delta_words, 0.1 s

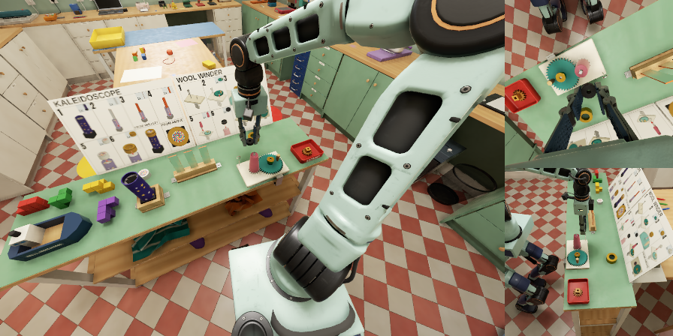R -9 429 457, 0 100 2, -97 0 -24, 28. Camera 1353, 0 80 60, 100 0 0

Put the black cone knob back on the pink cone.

R right 13 up 12 near 24 tipnear 1 ccw 21 close 6
